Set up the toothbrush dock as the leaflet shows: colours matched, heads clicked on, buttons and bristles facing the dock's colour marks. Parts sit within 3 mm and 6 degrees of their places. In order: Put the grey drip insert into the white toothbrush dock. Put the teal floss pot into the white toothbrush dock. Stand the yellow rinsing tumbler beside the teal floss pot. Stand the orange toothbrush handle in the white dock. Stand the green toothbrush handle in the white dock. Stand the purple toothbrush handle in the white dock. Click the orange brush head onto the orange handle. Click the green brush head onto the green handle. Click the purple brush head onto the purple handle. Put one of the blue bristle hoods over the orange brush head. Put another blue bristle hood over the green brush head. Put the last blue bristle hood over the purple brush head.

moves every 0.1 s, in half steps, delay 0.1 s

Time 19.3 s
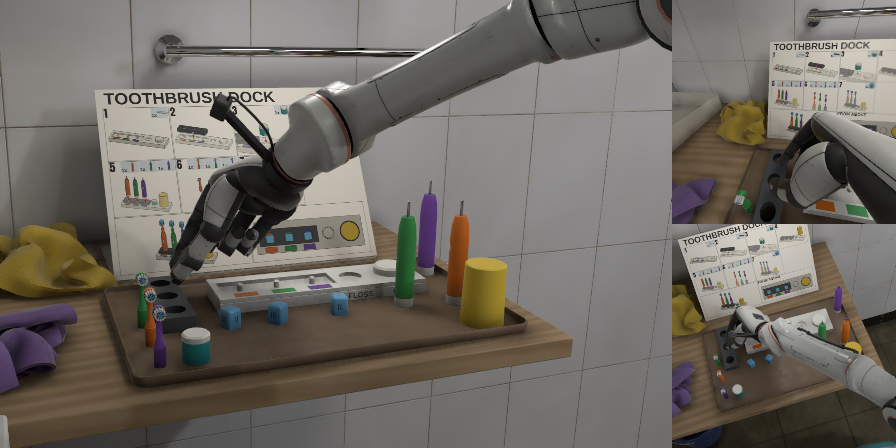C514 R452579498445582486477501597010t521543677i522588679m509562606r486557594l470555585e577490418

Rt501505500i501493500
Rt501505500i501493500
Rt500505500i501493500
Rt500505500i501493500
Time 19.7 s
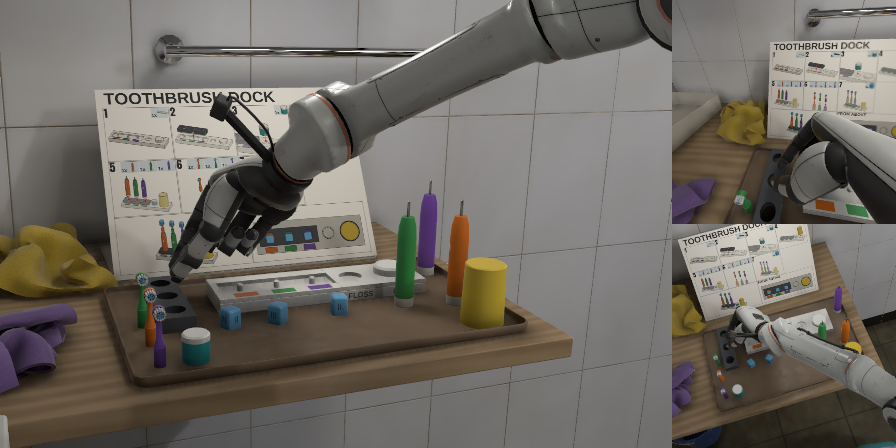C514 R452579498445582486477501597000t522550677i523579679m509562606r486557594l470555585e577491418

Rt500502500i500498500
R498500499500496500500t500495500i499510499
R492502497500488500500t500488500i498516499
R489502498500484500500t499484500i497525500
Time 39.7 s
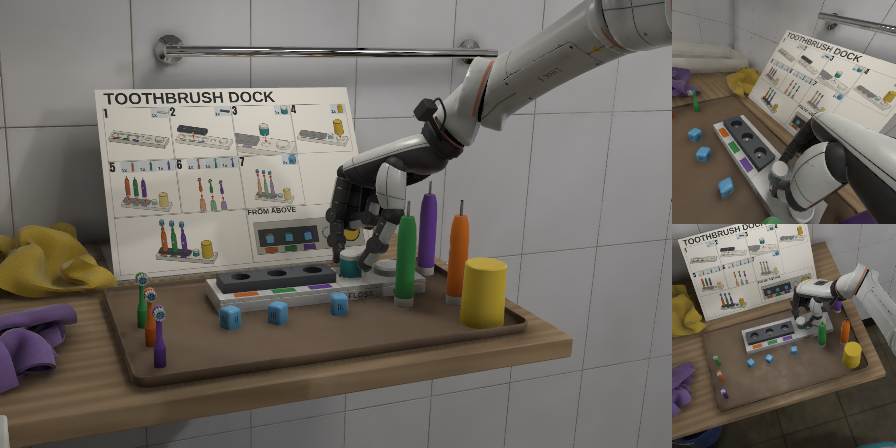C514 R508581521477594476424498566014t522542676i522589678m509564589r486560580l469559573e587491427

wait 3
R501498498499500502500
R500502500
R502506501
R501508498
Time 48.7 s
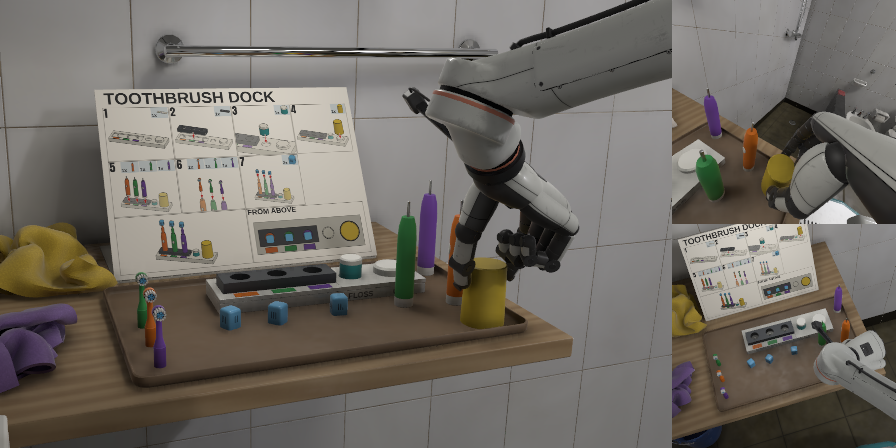C514 R551577493483594529586499552031t522530677i522603678m509561605r486557594l470556585e612490389

Rt500499500i500499500
Rt500504499i500494499m500500499r500500499l500500499
Rt500509499i501489498m500500496r500500496l500500496
Rt500514498i501486497m500500495l501500496
R502496501m500500495r500500496l501501496
R502472501t500515497i501486497m500500495r500500496l501501496
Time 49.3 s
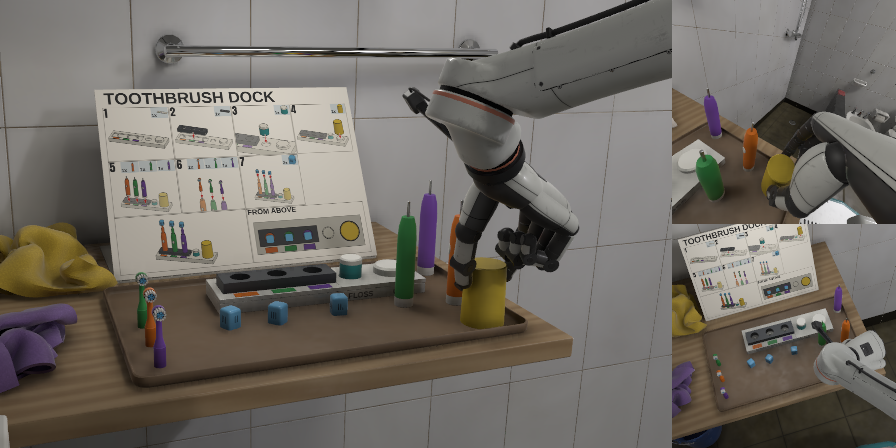C514 R551577493483594529586499552029t522531677i522600678m509561601r486557590l470556581e612490389

R500444500t501515497m500500496r500500496
R500416500m500500496r500501496l500501497
R500400500m500500496r499501496l500501497
R499392502
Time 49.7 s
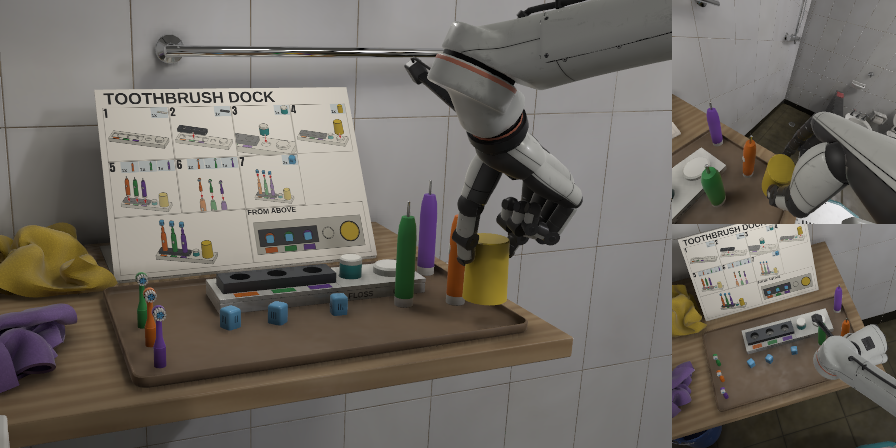C514 R551563493483594529586499552029t522531677i521600678m509562596r486558585l470557577e615490387

R496392507500496500500m500500496r499501496l500501497
R484400523500490500500
R468416541498484499500m500501497r500501497l500501498
R448450564500478500500m500502498r500502498
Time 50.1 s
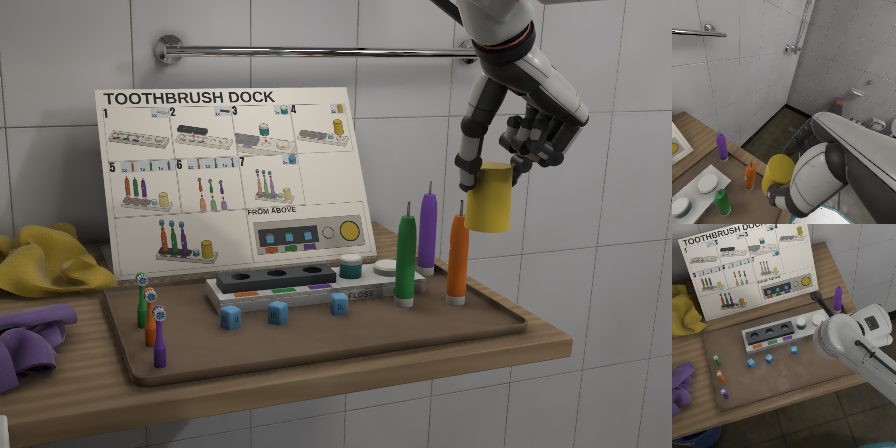C514 R549542495482594529584499555029t522531677i521600678m509562591r486558582l469559574e614490387

R437484580502476501500
R432504587503474499500
R431512586503474499500
R435530579503474502500
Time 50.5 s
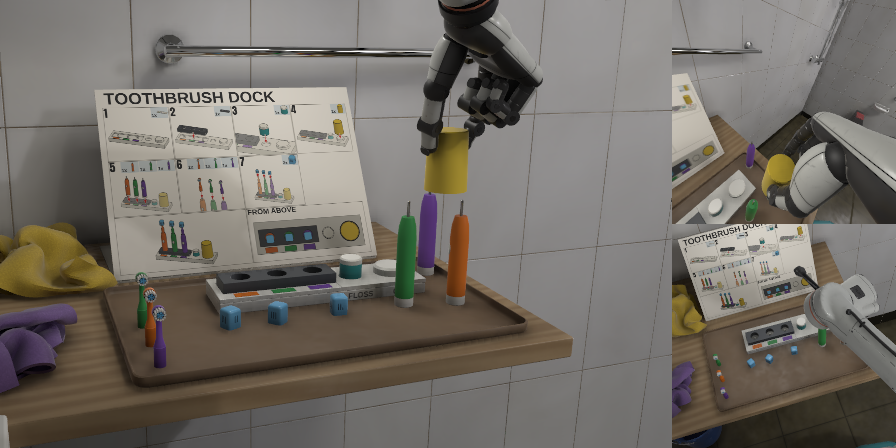C514 R534537513478595523571499570030t522531677i521600678m509564589r486560580l469559573e599487400

R443552570502476504500
R463576548503482502500
R482592527505486503500
R493588510
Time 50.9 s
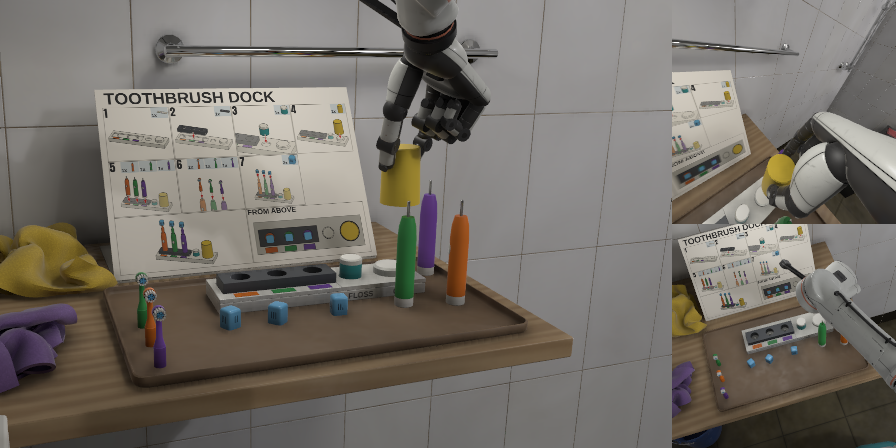C514 R524548525475595519560500580030t522531677i521600678m509564589r486560580l469559573e593487406

R499576502
R501558498502500501500
R501542498
R501522498
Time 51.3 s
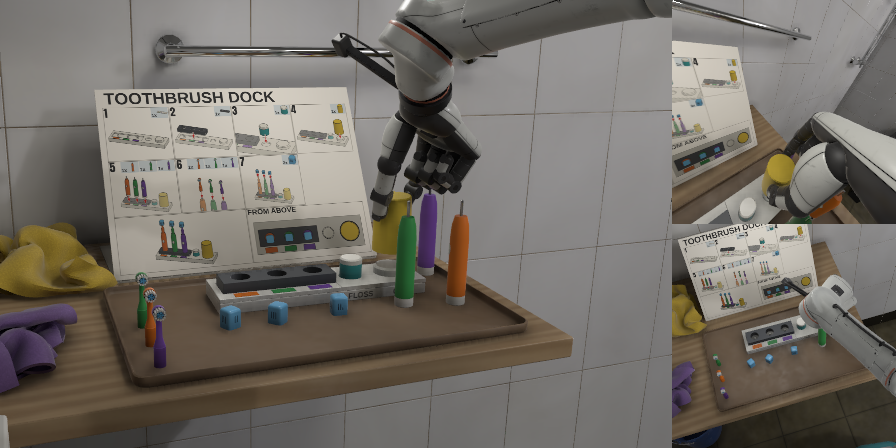C514 R523565526473594519558500582030t522531677i521600678m509564589r486560580l469559573e593487407

hold
hold
hold
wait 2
R500504500t499514497r500501499l500500499
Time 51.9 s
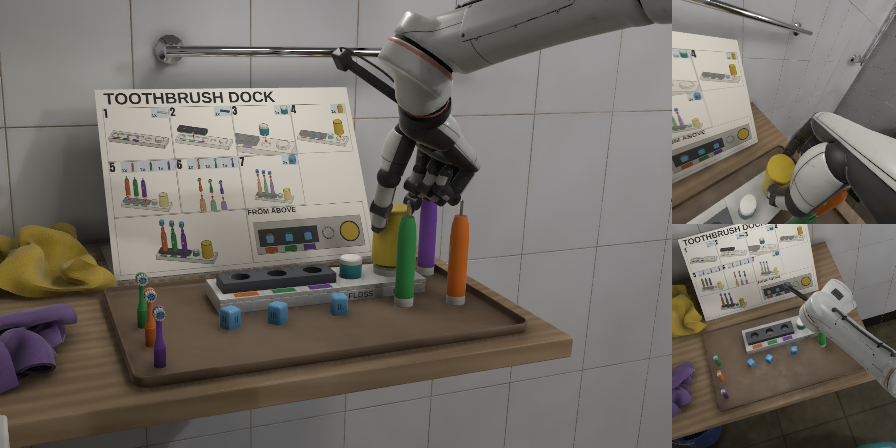C514 R522567526473594520558499582030t522531677i521600678m509564589r486560580l469559573e592487407

R500506500
R501508498
R503508499
R503508499499500502500
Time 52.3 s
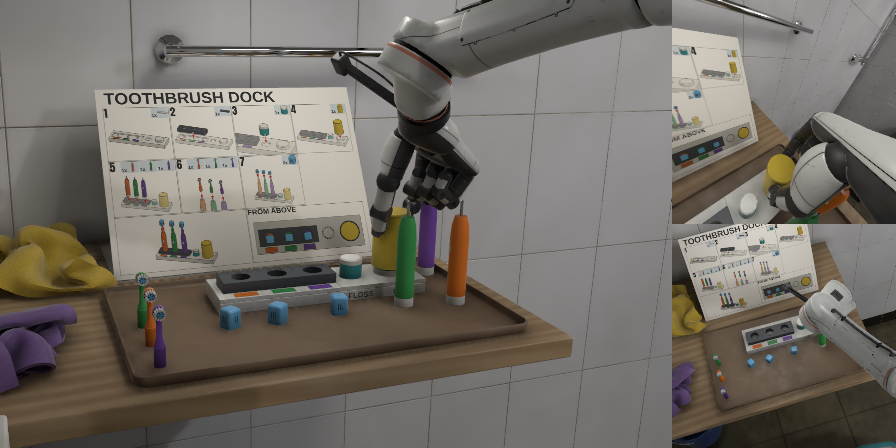C514 R522569526473594520558499582030t520531676i521600678m509564589r486561579l468559572e592487408

R503508499
R501506498
R500506500
R500506500t501515497
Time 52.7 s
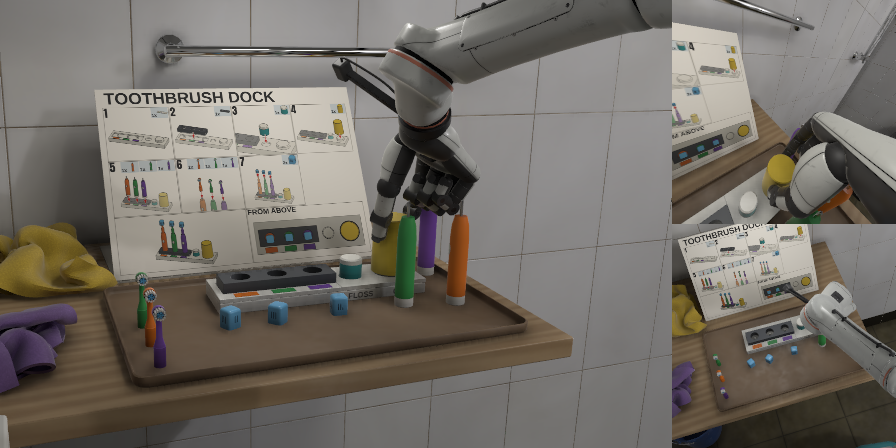C514 R522571526472594519558500582030t520531676i521600678m509564589r486561579l468559572e592487408

R503506499
hold
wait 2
Rt500507499i501493499
Rt499500500i500499500
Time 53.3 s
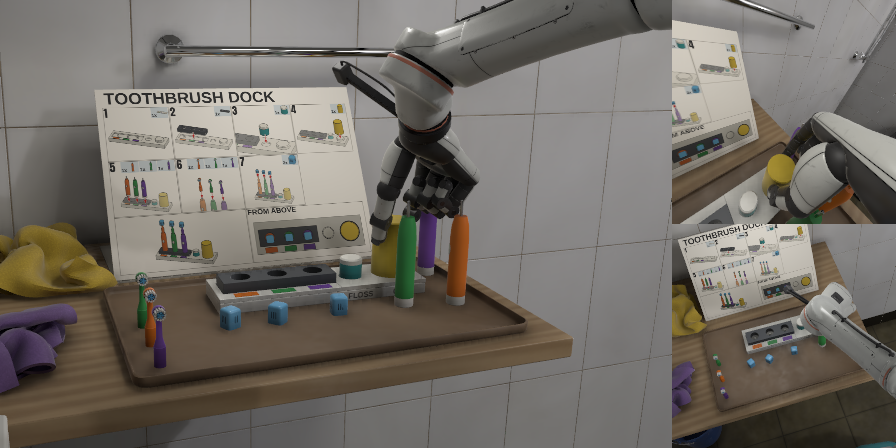C514 R522572526472594519558500582032t521530677i521602678m509564589r486561579l468559572e592487408

Rt500499500i500501500
Rt500499500i500502500
Rt500498500i500502500
Rt500497500i500503500
Rt500494500i500506500m500499506r500498505l501498505
Rt500496500m500498510l501498504
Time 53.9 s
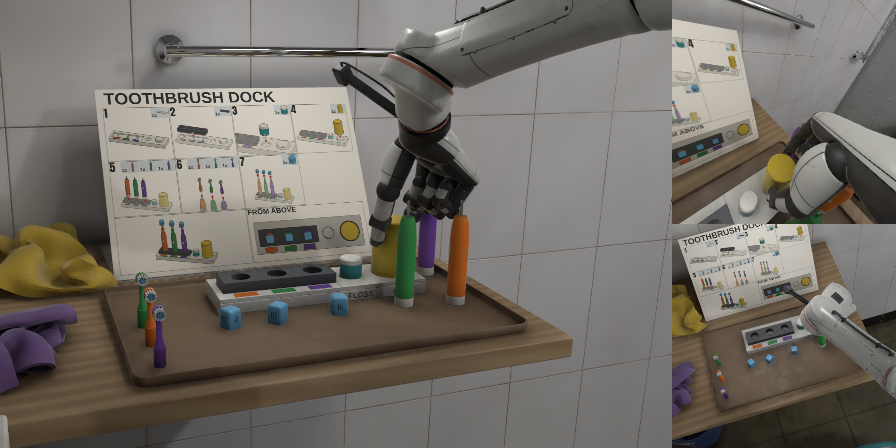C514 R523572526472594519558500582035t521527676i521604678m509564590r486561579l468559572e592487408

Rm500498511r500498510l501497508
Rm500500509r500498507l501499504
Rm500500506r500500505
Rr500500503l501500502
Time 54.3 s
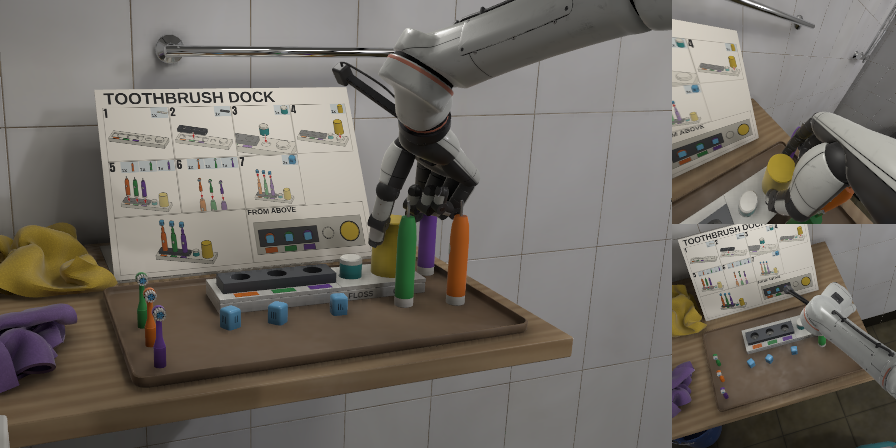C514 R523572526472594519558500582040t521524677i521609678m509562602r486558589l469556580e592487408

R505486496m500500502r500500503l500500502
R510464492l500500502
R519444486503504502500r500499502l500500503
R525432481507512507500
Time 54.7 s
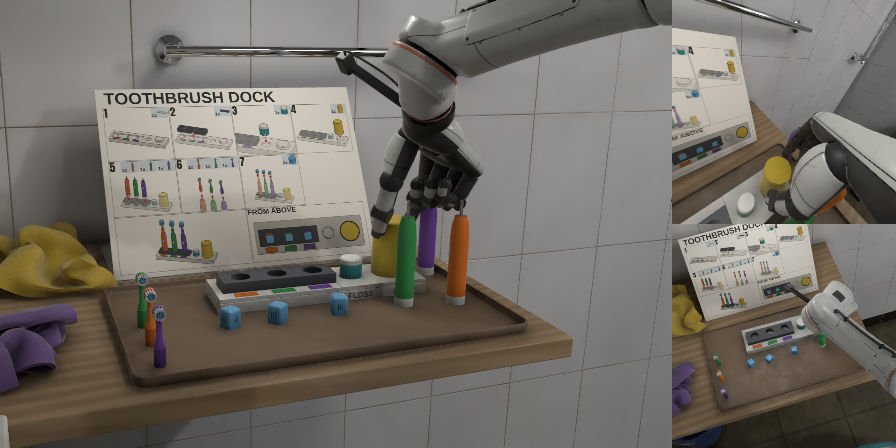C514 R525565525472594521559500581040t521524676i521609678m509562605r486557593l469556582e594487405

R530432477511518512500r500500501
R531442475513524516500
R532460473515526517500
R534470470516526516500
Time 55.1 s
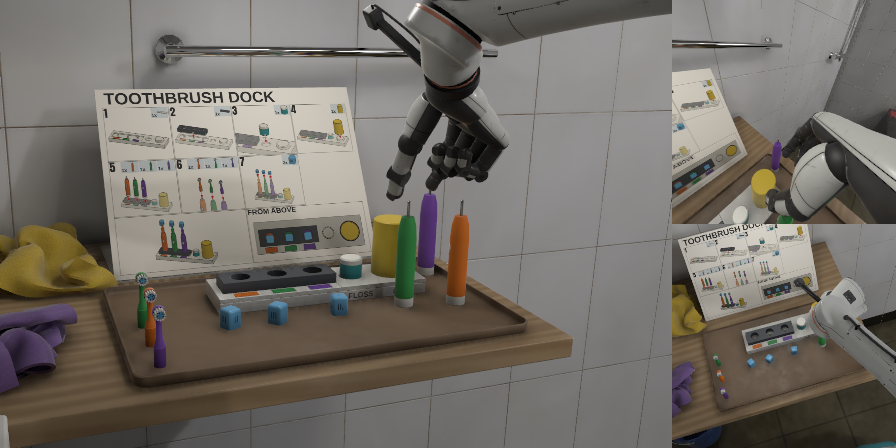C514 R530553521467588533570500572040t521524676i521609678m509562605r486557594l469556584e601487398

R536480468517524514500l501499501
R538490465517526514500
R541502465518526512500
R539514463517524511500
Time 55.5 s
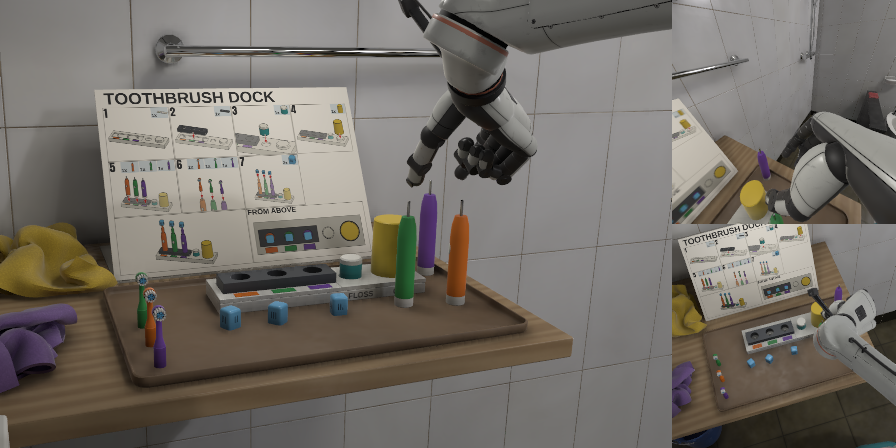C514 R539549514465577554584499555040t521524676i521609678m509562605r486557594l470555585e612490389

R532526466516522508500
R523540472514520507500
R515544481509514504500
R509540487
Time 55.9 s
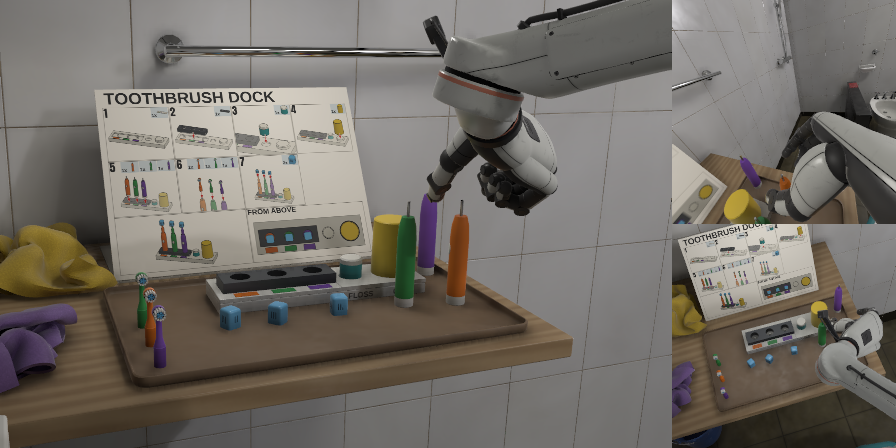C514 R545556508469568566590499543040t521524676i521609678m509562605r486557594l470555585e616491388

R504526493
R501512498
hold
hold
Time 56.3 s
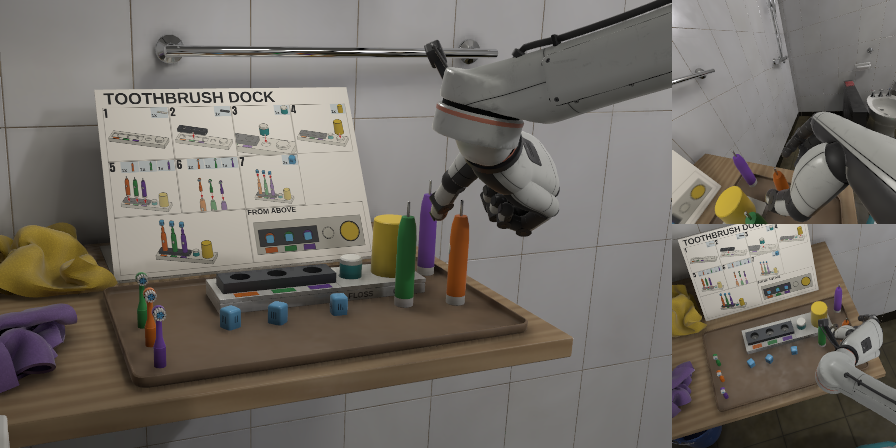C514 R546559508470568566591499542040t521524676i521609678m509562605r486557594l470555585e616491388

hold
hold
R498520503t500506500i500494500
R497538508t500512500i500488500
R497540508t501504500i501497500l500500499
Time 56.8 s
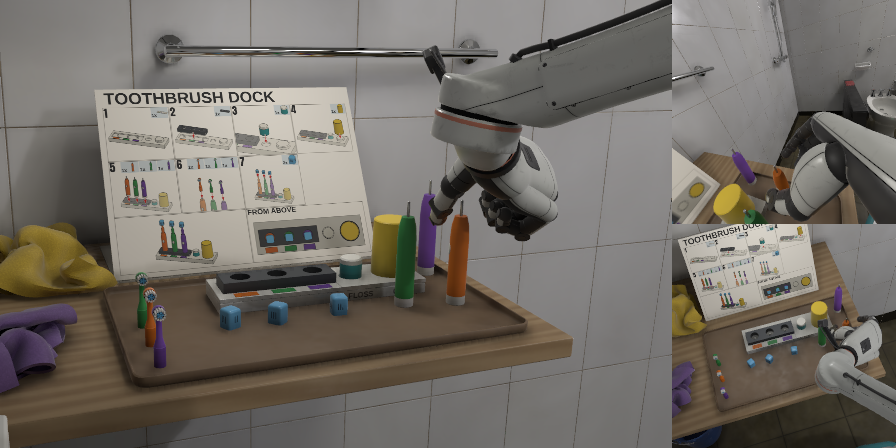C514 R545563508470569566591499542032t521529677i521604678m509562605r486557594l470555585e614490389

R498530506t501508499i501493499m500500497r499500497l500501497
R499516504t500502500i500496500m500500501r499500500l500501500
Rt500503500m500500501r500500501l500500501
Ri500499500
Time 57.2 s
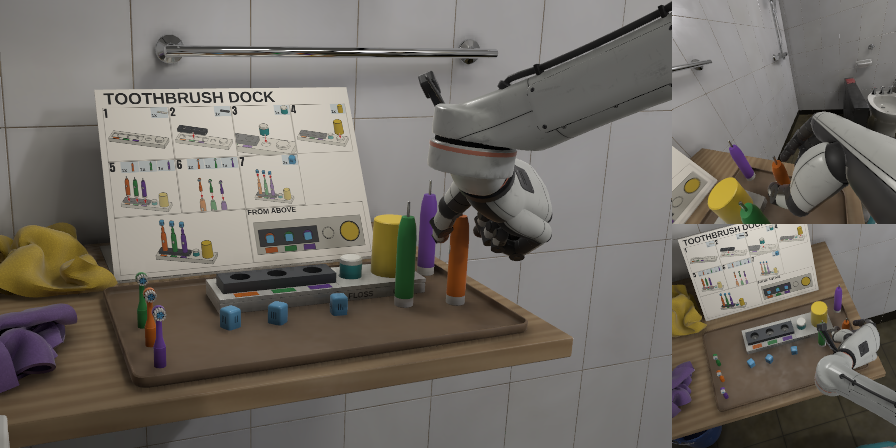C514 R545568509470569566591499542024t521535676i522598678m509561605r486557593l470556584e612489391

R501500498t501507499i501493498m500500498r500500498l501500498
Rt500503500i500497500m500501500r499500500l501500500
Rt500503500i499497500r500500501
Rt499502501i499499501
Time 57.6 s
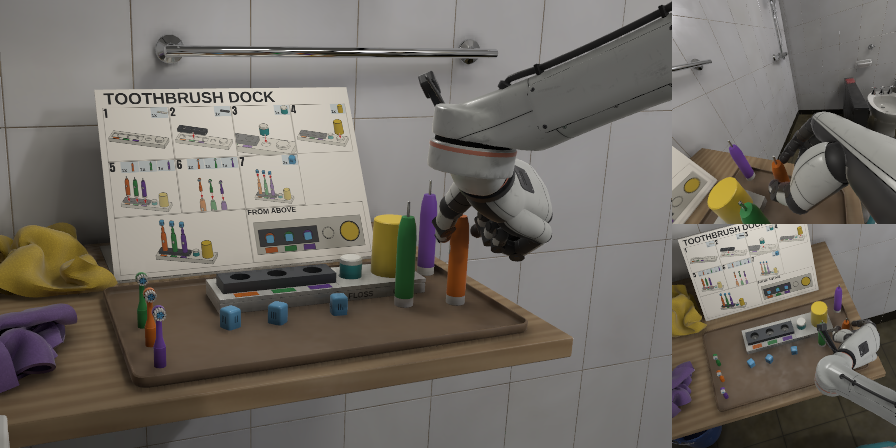C514 R545568509470569566591499542019t522538676i522595678m509562605r486557593l470555584e612489391

Ri500496500
Rt500504500i500496500
Rt500505500i500495500
Rt500505500i500496500
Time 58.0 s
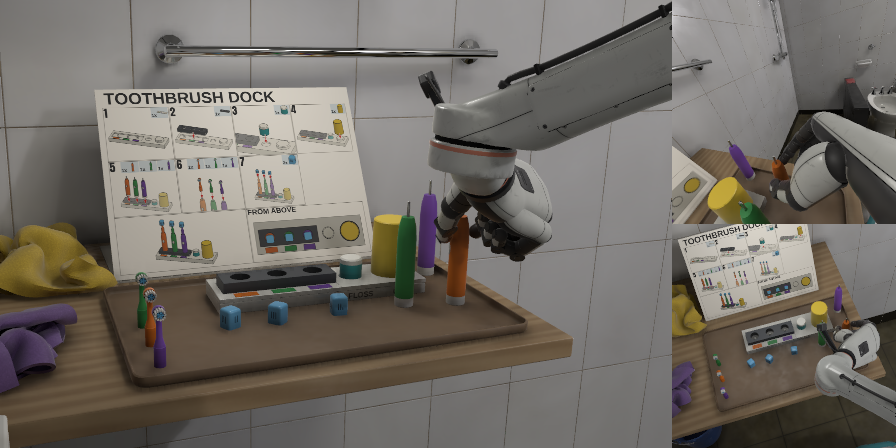C514 R545568509470569566591499542013t521542677i522590678m509562605r486557594l470555585e612489391

Rt500504500i500495500
Rt500505500i501495500
Rt500503499i500496499r500500499
Rt500509497i501492497m500499497r500500496l500501497
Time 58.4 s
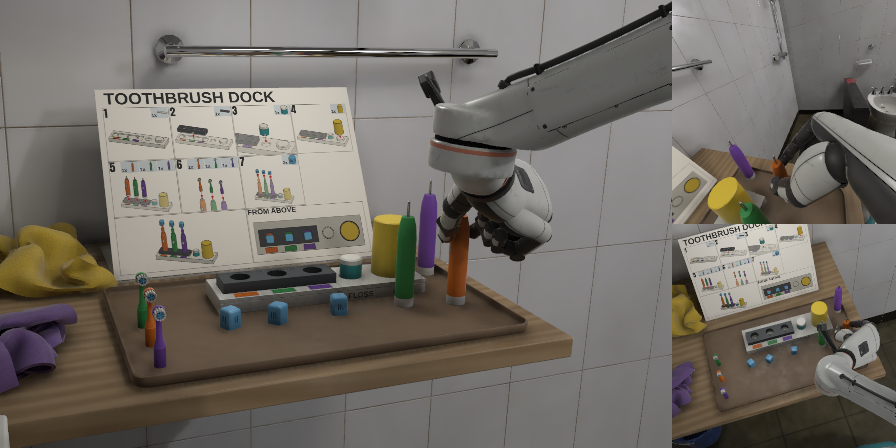C514 R545568509470569566591499542009t522545677i522588679m509562605r486557594l470555585e612489391

Rt501514496i502487496m500499495l501500496
R500496500t501514496i502488496r500500496l501501496
R491478492t501514496i502487496m500500495r500500496l501501496
R480460479m500500495r500500496
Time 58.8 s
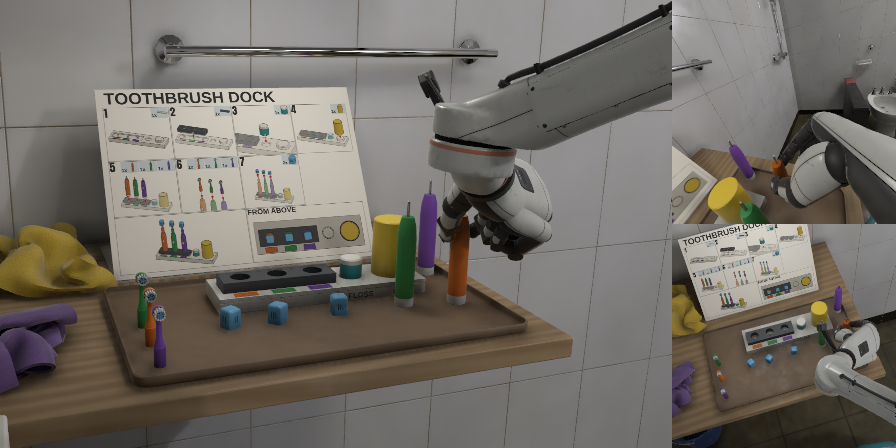C514 R545567509470569566591499542007t521546676i522587678m509562601r486557590l470556581e612489391

R457454459r500500496l500501497
R437456443m500500496r500501496l500501497
R423460439m500500496r499501496l500501497
R420464447499498502500
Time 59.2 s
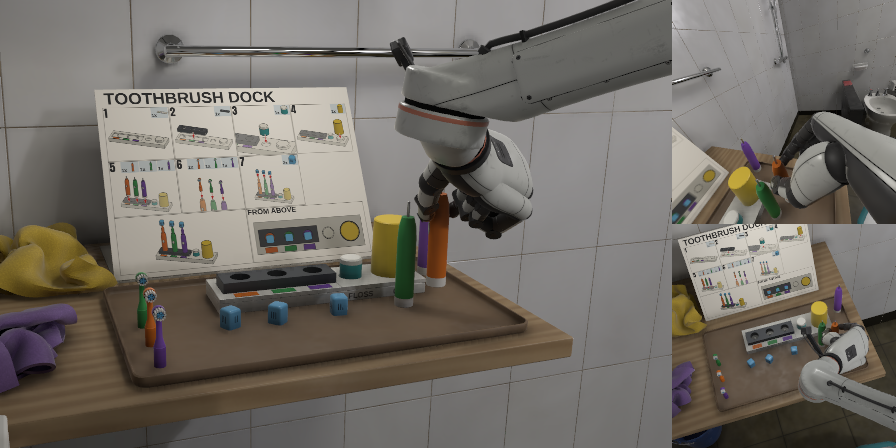C514 R532556497471568567591498542007t521546676i522587678m510562595r486558584l470558576e613489395

R424472466499488502500m500500496r499501496l500501497
R431476485500476500500
R443482498499468502500t502514496m500501497r500502498l500501498
R457488507499462502500
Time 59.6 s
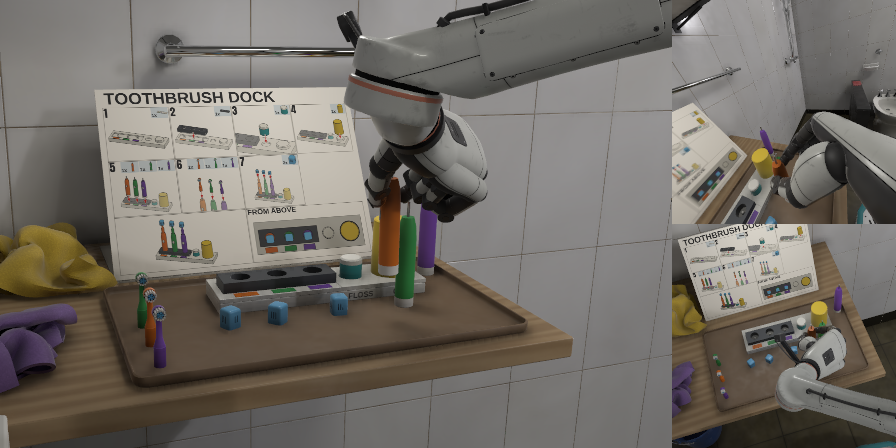C514 R517551492464569563586498551007t521546676i522587678m510562591r486558581l469559573e609488398

R465490513499460502500m499502498r500502499
R468490515499462502500
R471490514502462501500
R474490514502462501500
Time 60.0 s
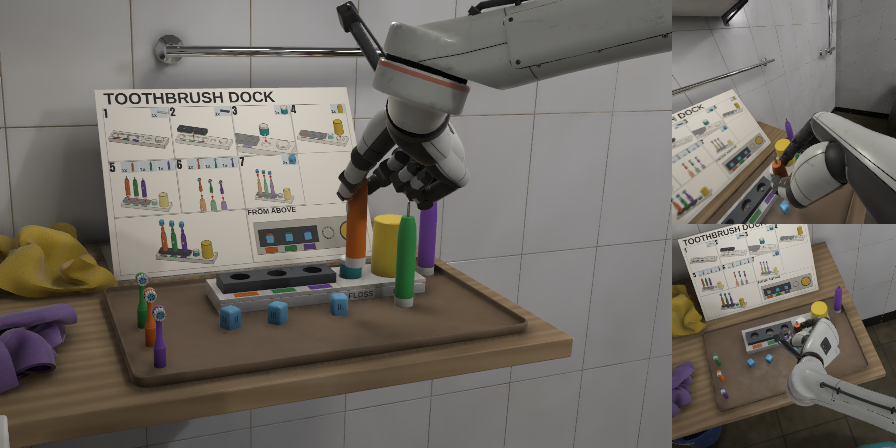C514 R508550494448569549568499573008t521546676i522587678m509564589r486560580l469559573e614489395

R476492515499462502500
R476494515499462502500
R476492515502462501500
R477492513502464501500
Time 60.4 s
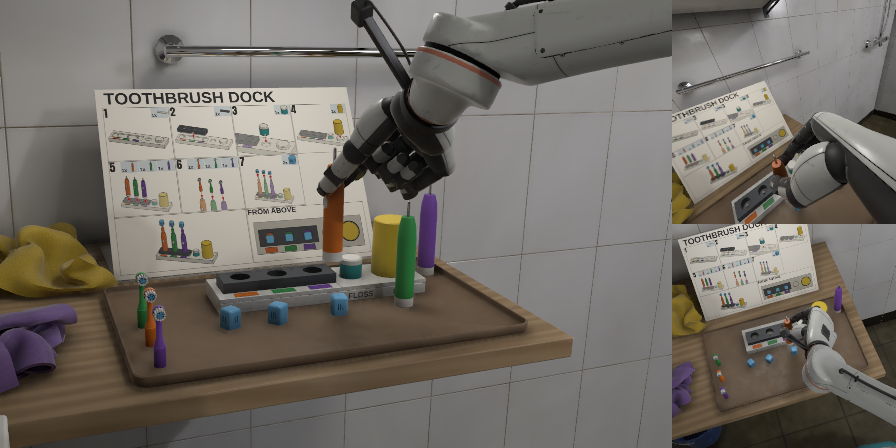C514 R501549496436570532544500590008t522546676i522587678m509564589r486560580l469559573e617490390

R478492514501466503500
R478492514501466503500
R482492512502470501500
R487492513502476501500
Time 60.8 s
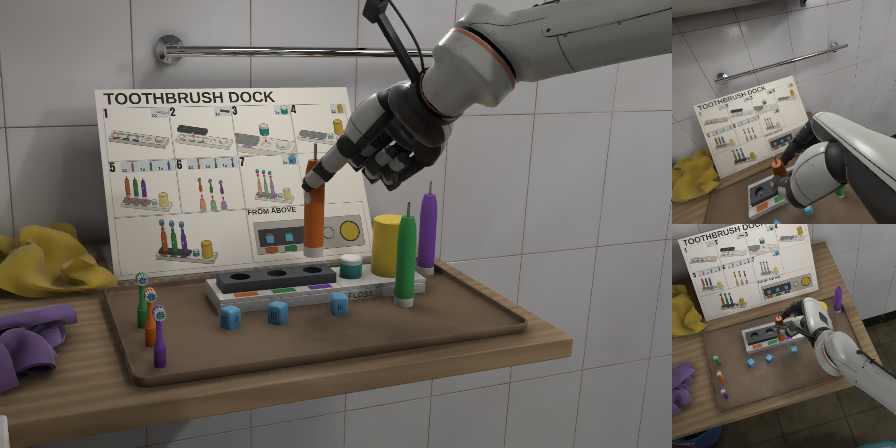C514 R495548498429569514520501598008t522546676i522587678m509564589r486560580l469559573e614490387

R488494511502480501500
R488494511502480501500
R488494511499480502500
R487494513499480502500
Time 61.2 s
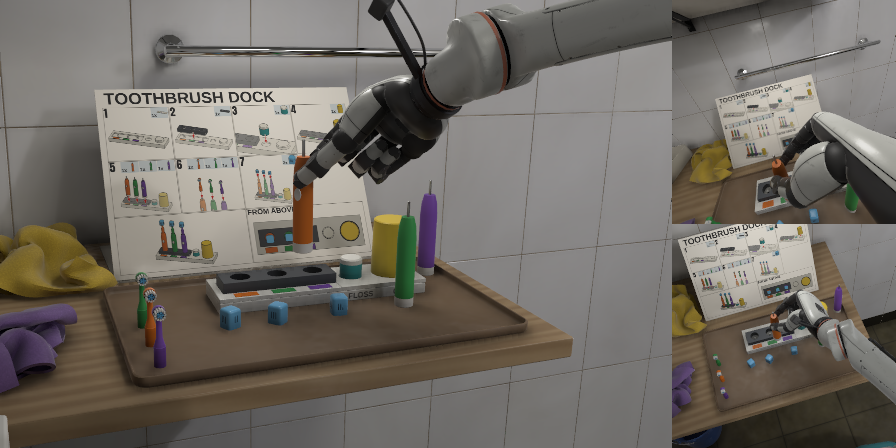C514 R492547499428569502504500600008t522546676i522587678m509564589r486560580l469559573e610489388

R485496512502480501500
R483494511502476501500
R482494512499474502500
R478494514499472502500
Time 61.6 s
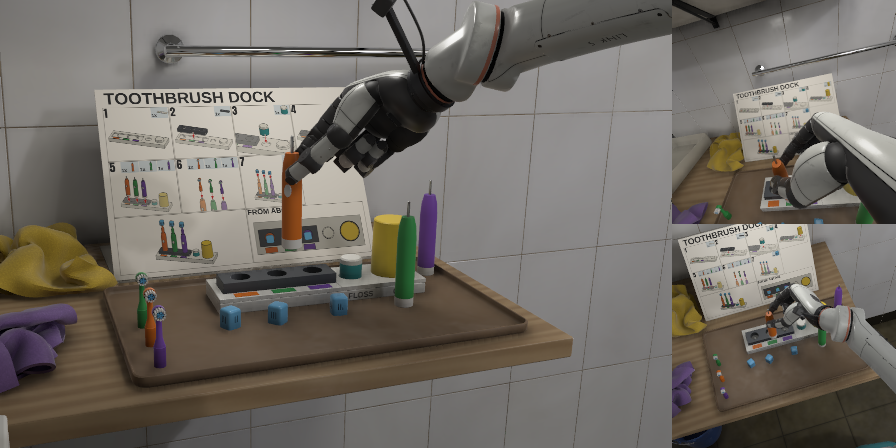C514 R488546501429569490486501599008t522546676i522587678m509564589r486560580l469559573e604488392

R473492516501468503500
R470492516501464503500
R469494518499462502500
R466496518499464502500
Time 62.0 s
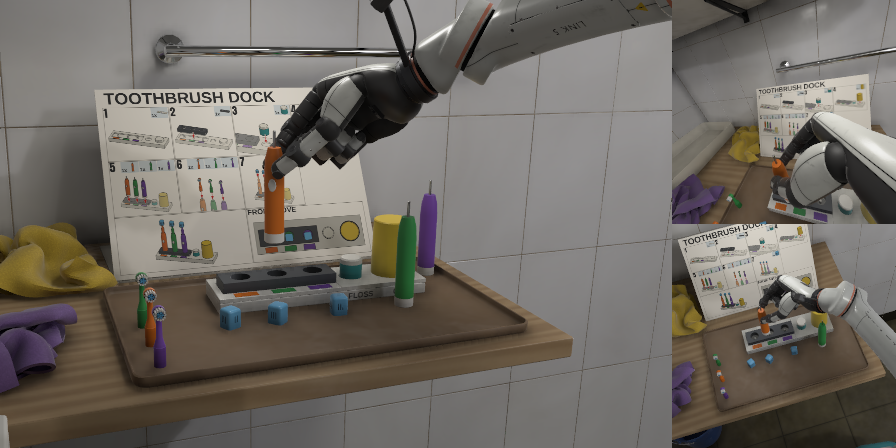C514 R482545503433569472462501592008t522546676i522587678m509564589r486560580l469559573e596487403

R464502517501464503500
R462508518501464503500
R464518517499466502500
R471528514499468502500
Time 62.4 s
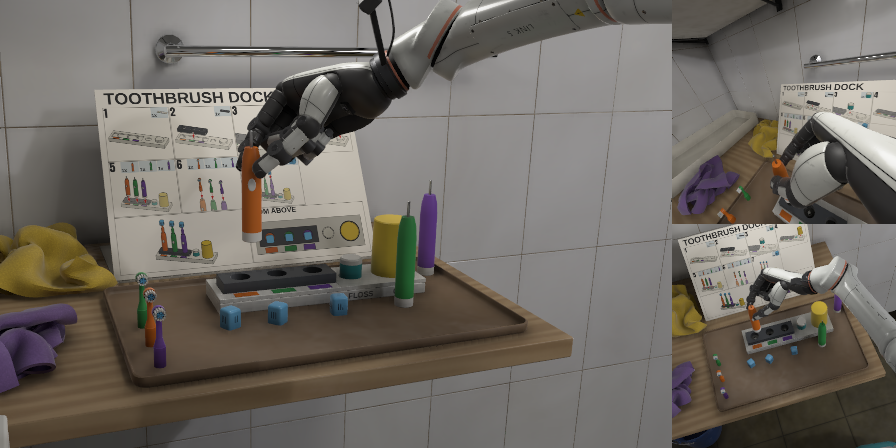C514 R473547506445569453435501576008t522546676i522587678m509564589r486560580l469559573e584491425

R482536509499472502500
R489538505499480502500
R497536501499490502500
R503528499
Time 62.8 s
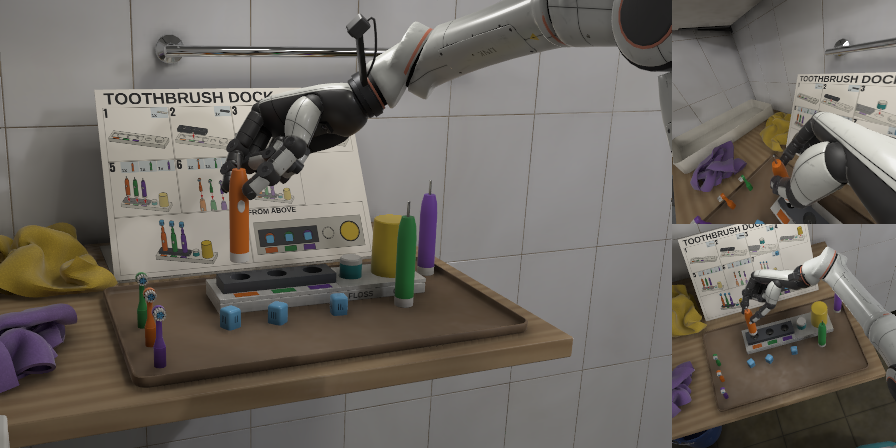C514 R470556507453568444424501565008t522546676i522587678m509564589r486560580l469559573e578495436

R504514498
R503502499
hold
hold
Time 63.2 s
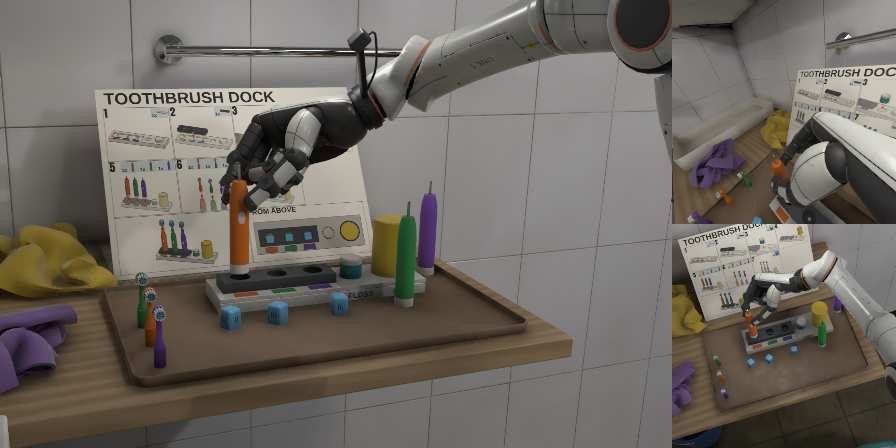C514 R470558507453568444424501565008t522546676i522587678m509564589r486560580l469559573e578495436

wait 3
R502498497
R502496497
hold
hold
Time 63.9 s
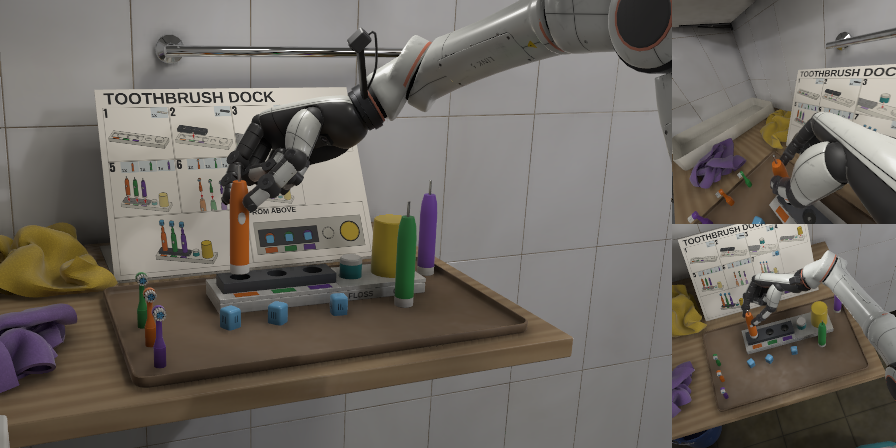C514 R471557507453568444424501565008t522546676i522587678m509564589r486560580l469559573e578495436

hold
R503502499
R503506499
R503508499500498500500
R501508498
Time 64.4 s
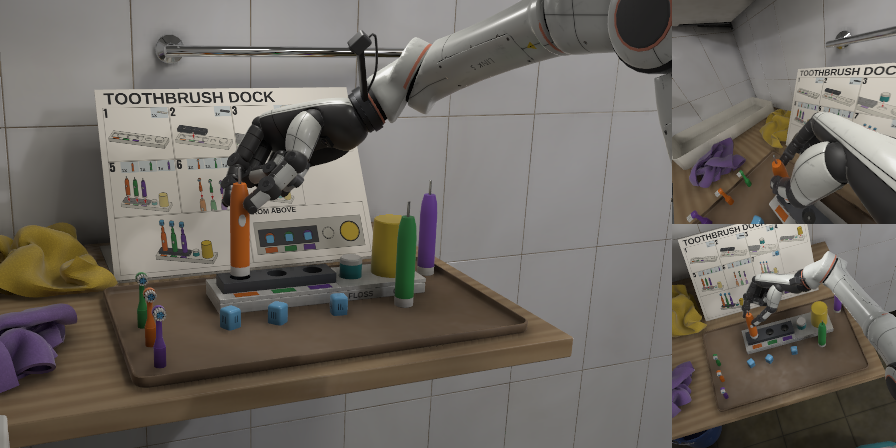C514 R471559507453568444423501564008t522546676i522587678m509564589r486560580l469559573e578496436

R501508498
R502508497
R503508499
R503508499
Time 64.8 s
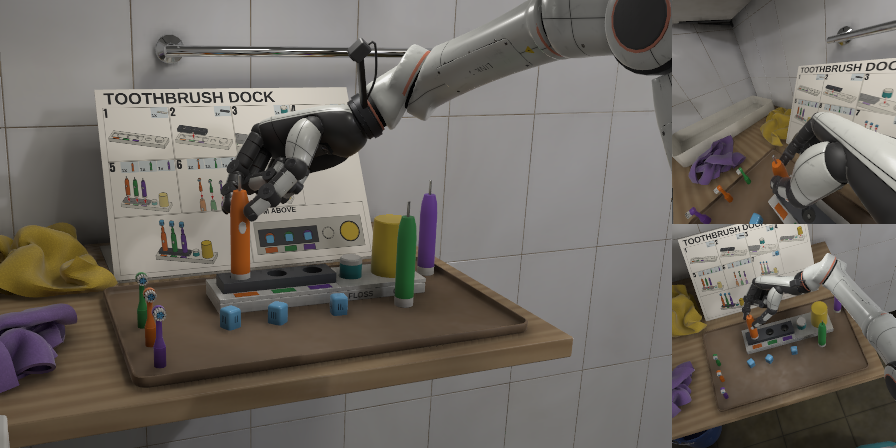C514 R471561507454568443423501564008t522546676i522587678m509564589r486560580l469559573e578496437

R503508499
R501508498
R501508498
R501508498
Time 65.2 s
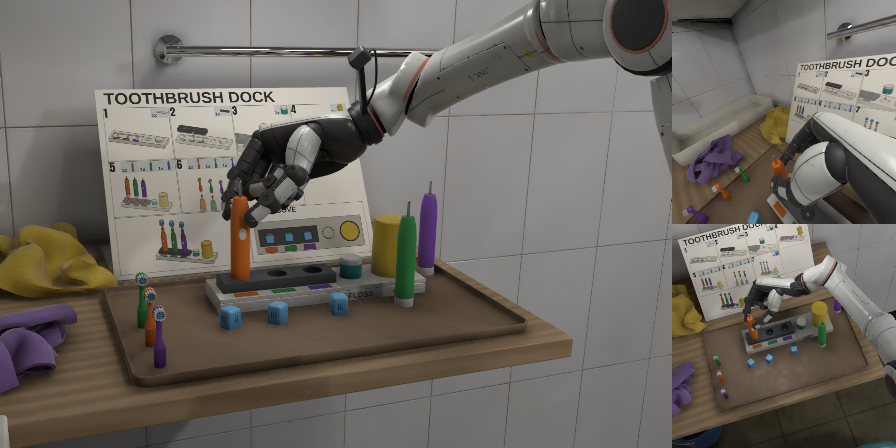C514 R471563507453568443423501564008t522546676i522587678m509564589r486560580l469559573e578496437

R503504499
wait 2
R501500498t502512497i502489497r500501499
Rt501505499i501495499
Rt499500500i499500500r500499500
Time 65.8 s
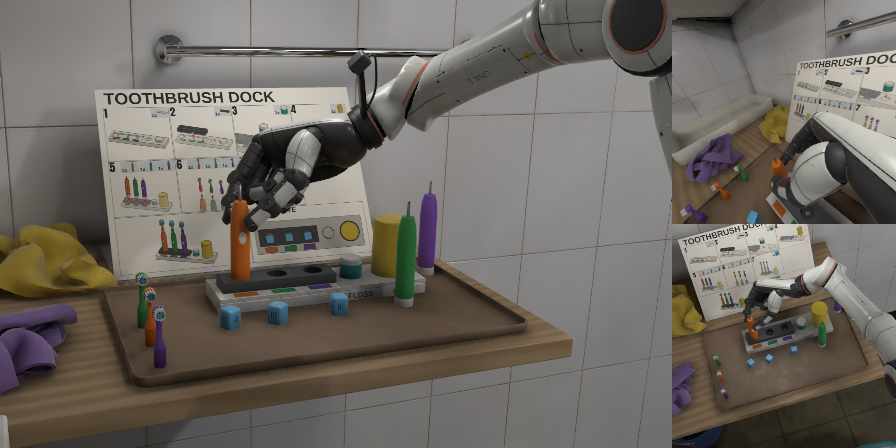C514 R471564507453568443423501564010t522545677i522588678m509564589r486560580l469559572e577496437

Rt499499500i499501500r500499500
Rt500498500i500502500
Rt500498500i500502500
Rt500496500i500504500
Rt500492500i499508500m500498507r500498506l501497504
Rm500499506r500498505l500498504
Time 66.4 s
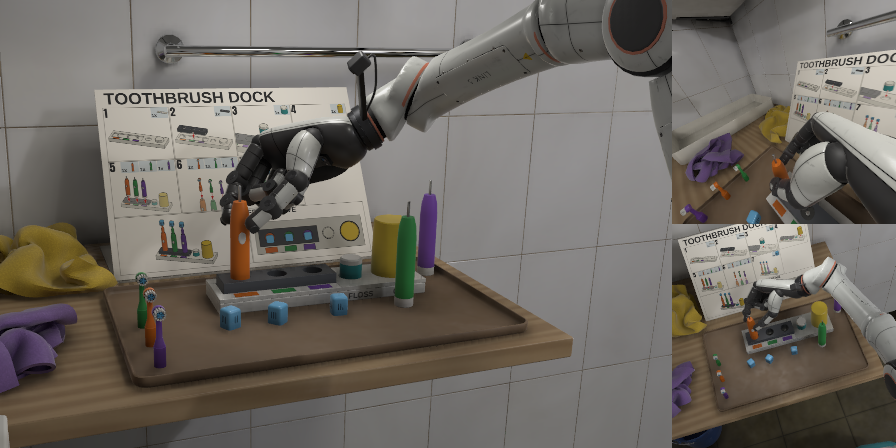C514 R471565507454568443423501564014t522543677i522590678m509564589r486560580l469559572e577496437

Rm500498511r500498510l501497508
Ri500501500m500500506
Rm500501506r500499506l501499503
Rm500500503l500500502
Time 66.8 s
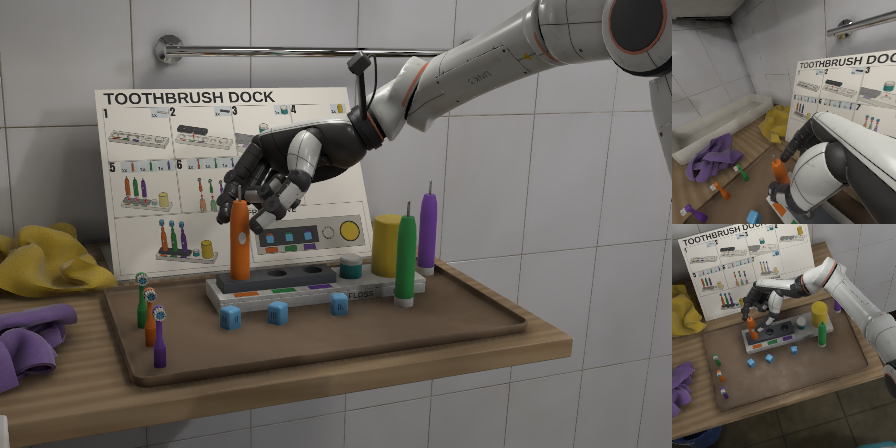C514 R471565507454568443423501564023t521536677i521598678m509562599r486557589l469556580e577496437

Rm500500503r500500503l500500503
R503496499m500500503
R507482504m500500503l501500502
R514460512500502500500m500500503l501500501
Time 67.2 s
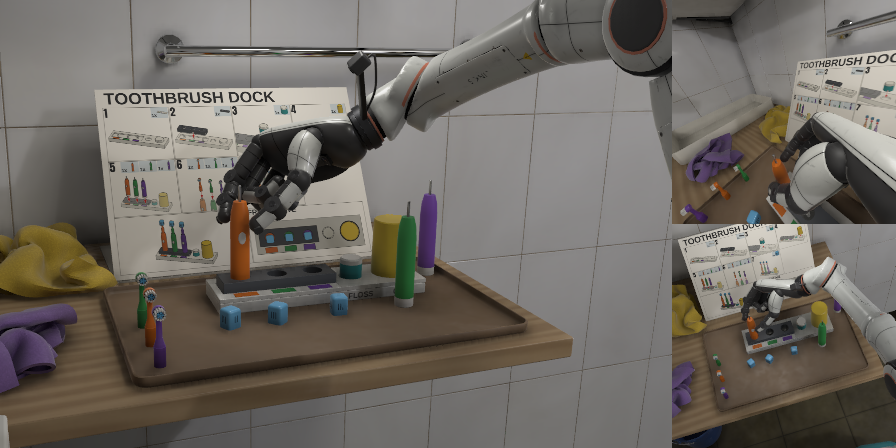C514 R471564507454568443423501564023t521536677i522598678m509562602r486557593l469556583e577496437

R520450513500512500500
R522450510500526500500
R526458505503534499500
R531464501503536499500
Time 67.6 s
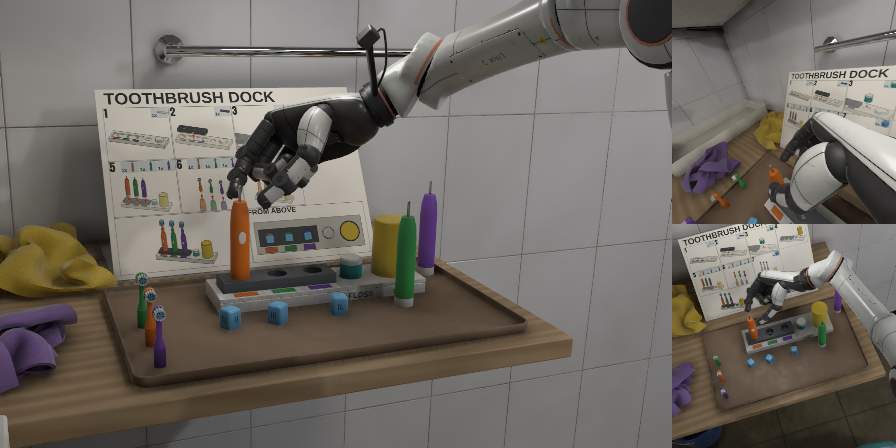C514 R475554510446568450432501574023t521536677i522598678m509562605r486557594l470555584e583492428

R533472498501536498500
R531478497501536498500
R531484494501536498500
R532488492499536497500
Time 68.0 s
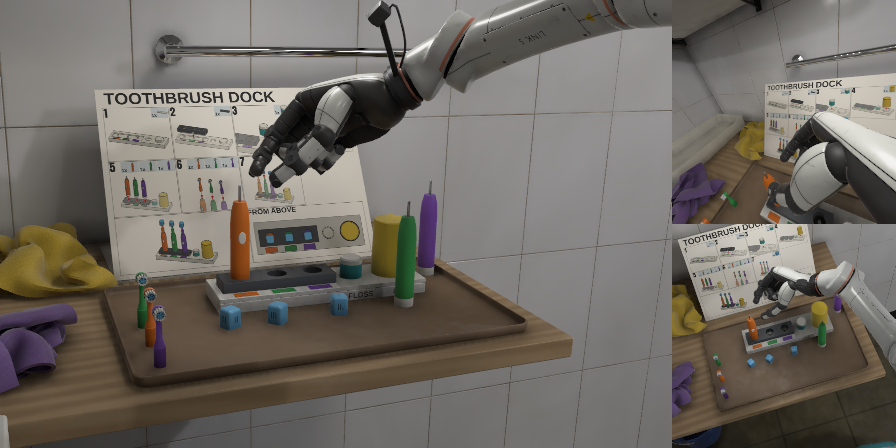C514 R481549512435569467455500589023t521536677i521598678m509562605r486557594l470555584e591488413

R533492491499536497500
R533494491501536498500
R530498491501532498500
R526500491499530497500
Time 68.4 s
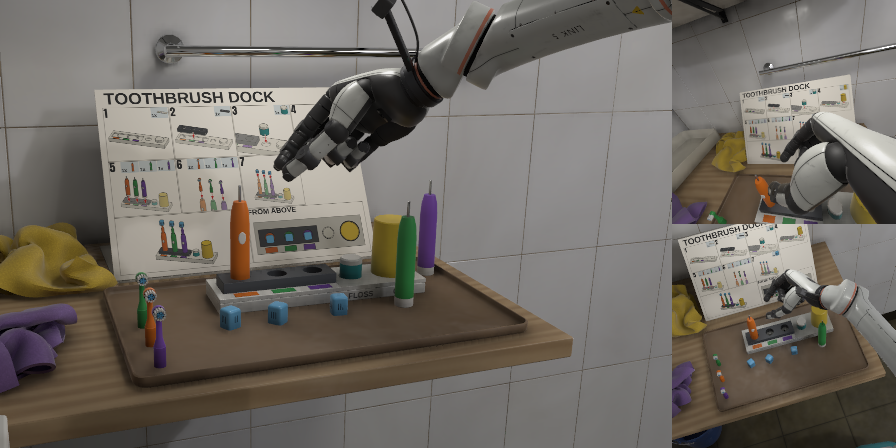C514 R487547511429569486481501598023t521536677i521598678m509562605r486557594l470555584e598487401

R523500491499528497500
R518500491502524497500
R517502492501522498500
R516502494499522497500
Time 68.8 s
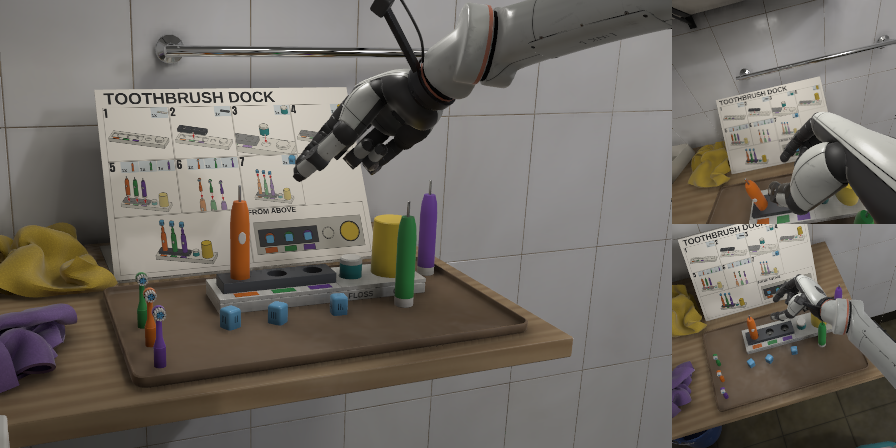C514 R492547510429570501502500600023t521536677i522598678m509562605r486557594l470555584e603488394

R514500493499522497500
R516502491499522497500
R517502492501524498500
R519502493501528498500
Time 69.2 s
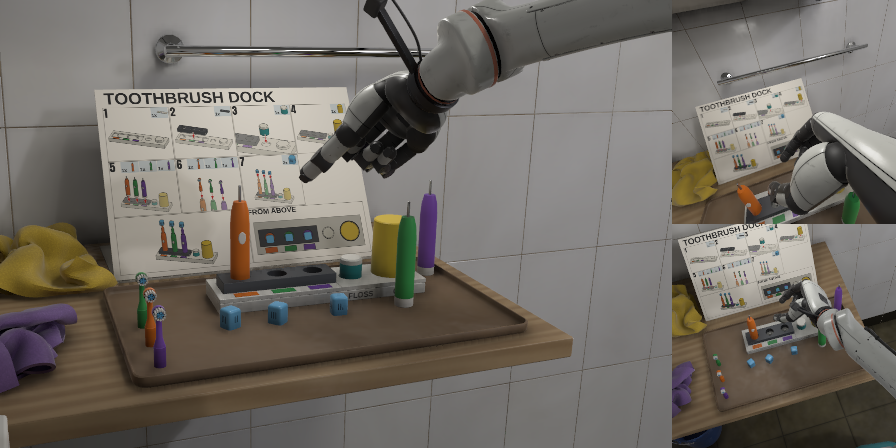C514 R496547509430571513519500598023t521536677i522598678m509562605r486557594l470555584e607488391

R522502493498532499500
R523500491498534499500
R523502491499536497500
R523502491499536497500
